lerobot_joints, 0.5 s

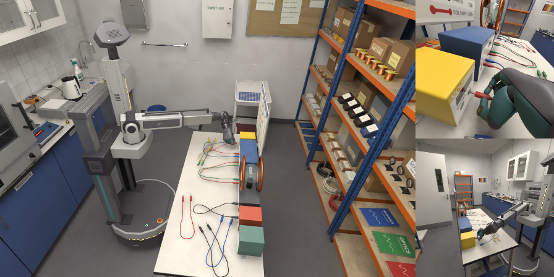R joints -20 85 198 -45 -83 131, 778 106 30, 46 -6 -88, -12 -99 0, 0, tips 18 36 104, 19 58 104, 7 33 71, -8 29 64, -17 31 57. Torso joints 611. Base. Camera 650 -1371 1152, -4 81 -59, 100 6 1
{"j1.pos": -19.8, "j2.pos": 84.9, "j3.pos": 198.3, "j4.pos": -45.3, "j5.pos": -82.7, "j6.pos": 131.4, "grip.pos": 0, "thumb_x.pos": 17.6, "thumb_y.pos": 36.4, "thumb_z.pos": 104.4, "index_x.pos": 19.2, "index_y.pos": 58.2, "index_z.pos": 103.9, "middle_x.pos": 6.6, "middle_y.pos": 32.8, "middle_z.pos": 70.9, "ring_x.pos": -7.8, "ring_y.pos": 28.8, "ring_z.pos": 64.4, "little_x.pos": -16.8, "little_y.pos": 31.4, "little_z.pos": 56.8, "t1.pos": 610.9, "forward.pos": 0.0, "left.pos": 0.0, "turn_left.pos": 0.0}

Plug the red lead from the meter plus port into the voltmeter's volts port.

{"j1.pos": -19.4, "j2.pos": 84.9, "j3.pos": 208.3, "j4.pos": -45.3, "j5.pos": -82.5, "j6.pos": 131.0, "grip.pos": 0, "thumb_x.pos": 20.0, "thumb_y.pos": 51.6, "thumb_z.pos": 94.1, "index_x.pos": 21.9, "index_y.pos": 43.9, "index_z.pos": 94.7, "middle_x.pos": 6.6, "middle_y.pos": 32.7, "middle_z.pos": 71.0, "ring_x.pos": -8.8, "ring_y.pos": 28.9, "ring_z.pos": 63.7, "little_x.pos": -16.1, "little_y.pos": 31.5, "little_z.pos": 58.2, "t1.pos": 610.9, "forward.pos": 0.0, "left.pos": 0.0, "turn_left.pos": 0.0}
